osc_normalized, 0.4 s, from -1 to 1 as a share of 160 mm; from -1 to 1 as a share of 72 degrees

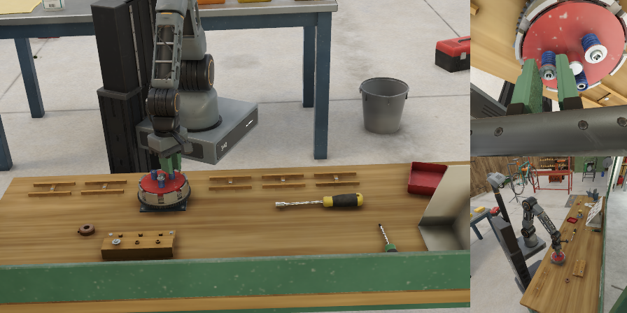R 161 -305 897, 1 -1 -100, -29 -96 1, 19. Base. Camera 1025 -1490 1740, -43 76 -49, 88 47 -4

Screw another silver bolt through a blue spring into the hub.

[0.002, -0.002, -0.001, 0.006, 0.001, -0.495, 0.28, 0.000, 0.000, 0.000]
